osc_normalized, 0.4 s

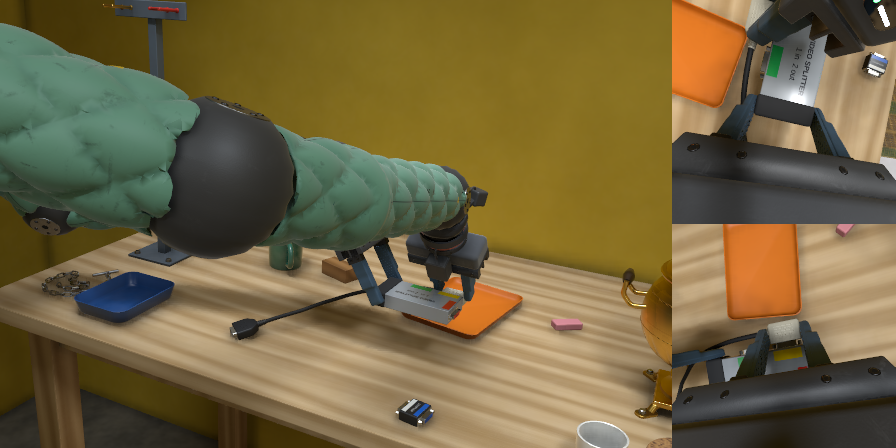R 945 249 107, 32 43 -84, 78 -63 -1, 39. L 842 277 96, 40 -29 -87, -60 -80 -1, 66. Camera 590 -733 553, 16 93 -32, 99 -15 4

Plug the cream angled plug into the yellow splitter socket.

[0.006, 0.001, 0.002, -0.028, 0.014, -0.033, 0.47, 0.000, 0.001, 0.000, 0.000, 0.000, 0.000, -0.01]
